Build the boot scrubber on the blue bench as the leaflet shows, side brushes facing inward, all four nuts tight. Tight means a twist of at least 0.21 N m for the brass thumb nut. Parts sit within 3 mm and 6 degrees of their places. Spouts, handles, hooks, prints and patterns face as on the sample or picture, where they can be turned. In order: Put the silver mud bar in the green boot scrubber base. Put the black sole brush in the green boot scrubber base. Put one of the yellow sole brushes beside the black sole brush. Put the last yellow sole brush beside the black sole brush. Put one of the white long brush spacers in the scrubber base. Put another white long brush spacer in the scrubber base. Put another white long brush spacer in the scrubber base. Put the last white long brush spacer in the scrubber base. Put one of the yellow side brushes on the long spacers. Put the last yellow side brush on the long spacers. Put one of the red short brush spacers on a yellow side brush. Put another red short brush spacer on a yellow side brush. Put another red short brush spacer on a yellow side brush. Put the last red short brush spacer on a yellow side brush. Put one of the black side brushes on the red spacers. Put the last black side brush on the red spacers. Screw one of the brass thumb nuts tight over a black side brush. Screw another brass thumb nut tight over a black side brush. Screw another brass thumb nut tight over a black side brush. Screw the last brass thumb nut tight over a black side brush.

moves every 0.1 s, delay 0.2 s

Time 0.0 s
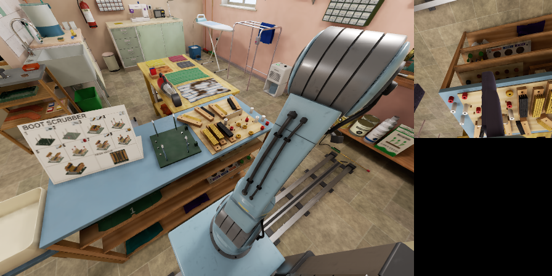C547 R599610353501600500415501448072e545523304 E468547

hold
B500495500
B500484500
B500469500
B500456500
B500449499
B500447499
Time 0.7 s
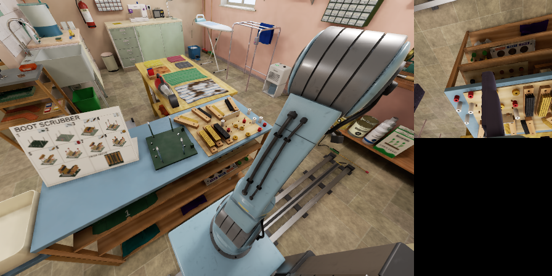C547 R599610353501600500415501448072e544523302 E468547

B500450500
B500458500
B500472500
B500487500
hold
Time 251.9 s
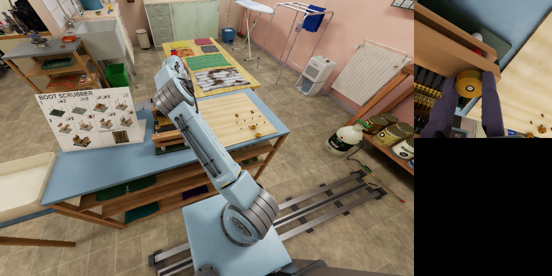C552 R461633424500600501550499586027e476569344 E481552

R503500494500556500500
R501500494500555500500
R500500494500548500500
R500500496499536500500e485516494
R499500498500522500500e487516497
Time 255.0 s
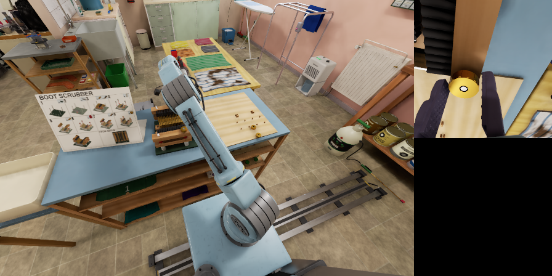C552 R456633425500600501428499569039e481568348 E481552

R499500491500446500500
R501500491500445500500
R503500492500446500500
R505500492500445500500
R506499494500446500500
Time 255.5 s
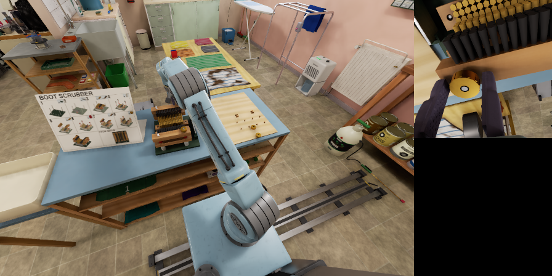C552 R455633420500600501404501472039e487562347 E481552

R507500495500445500500
R508500497500445500500
R509500498500446500500
R509500500500446500500
R509500502500448500500
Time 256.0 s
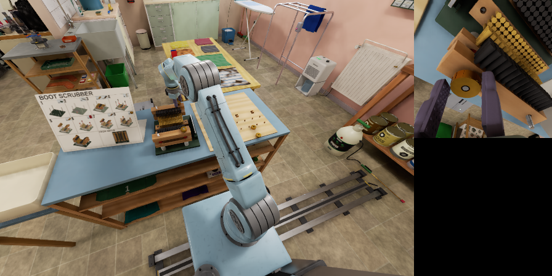C552 R459633417500600501477501403039e496557349 E481552

R508500503500447500500
R507500505500448500500
R505500506500452500500
R502500506500462500500
R499500504500476500500
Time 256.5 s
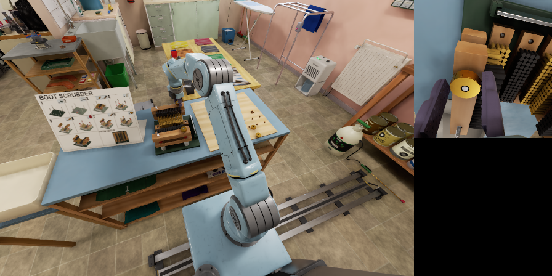C552 R463633418500600501563501422039e505557353 E481552

R498500503500489500500
R498500501500497500461
hold
R499500500
hold
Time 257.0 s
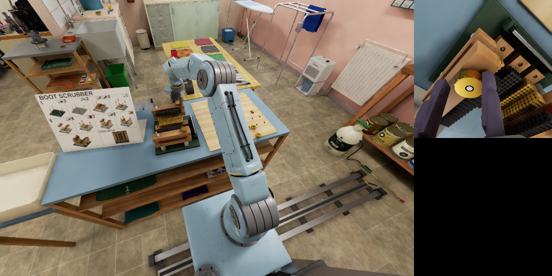C552 R463633420500600501592500462038e507559355 E481552

hold
hold
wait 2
R499500499500512500500
R498500497500526500500
R496500497500540500500
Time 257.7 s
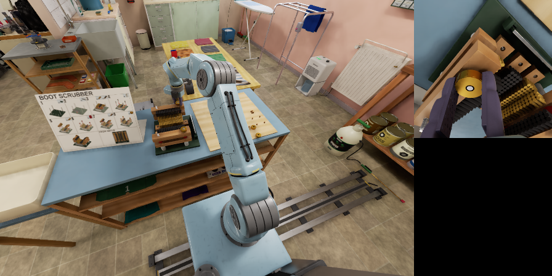C552 R463633420500600501592500462027e507559355 E481552

R495500496500549500500
R494500497500552500500e483497490
R493501498500554500500
R493501500500554500500
R493501501500555500500
